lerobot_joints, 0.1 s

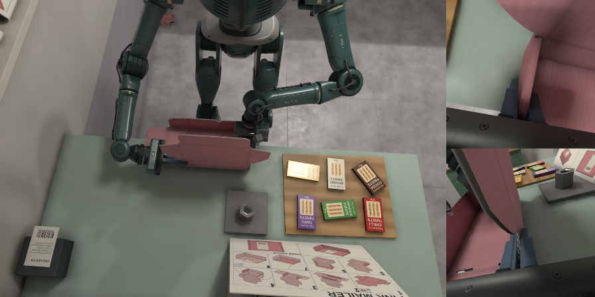R joints 34 26 -22 54 108 -87 84, 522 -167 52, 1 96 -28, 100 -1 -1, 2. L joints 53 24 -79 104 30 -86 75, 468 53 25, 45 1 -89, -1 -100 -2, 9. Torso joints 429. Base. Camera 881 -19 1063, -38 -2 -93, -6 100 0
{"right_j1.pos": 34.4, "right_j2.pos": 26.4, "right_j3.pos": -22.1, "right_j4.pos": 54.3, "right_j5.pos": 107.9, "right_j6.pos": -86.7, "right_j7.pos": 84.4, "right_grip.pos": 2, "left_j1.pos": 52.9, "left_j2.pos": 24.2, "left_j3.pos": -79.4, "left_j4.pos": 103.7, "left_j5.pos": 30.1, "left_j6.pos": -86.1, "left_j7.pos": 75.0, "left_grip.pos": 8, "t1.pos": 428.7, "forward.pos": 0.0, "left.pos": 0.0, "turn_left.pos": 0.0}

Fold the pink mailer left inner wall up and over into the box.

{"right_j1.pos": 34.2, "right_j2.pos": 25.5, "right_j3.pos": -22.8, "right_j4.pos": 55.5, "right_j5.pos": 107.0, "right_j6.pos": -85.5, "right_j7.pos": 85.4, "right_grip.pos": 17, "left_j1.pos": 53.0, "left_j2.pos": 24.6, "left_j3.pos": -79.7, "left_j4.pos": 104.0, "left_j5.pos": 30.1, "left_j6.pos": -87.5, "left_j7.pos": 75.0, "left_grip.pos": 0, "t1.pos": 428.7, "forward.pos": 0.0, "left.pos": 0.0, "turn_left.pos": 0.0}
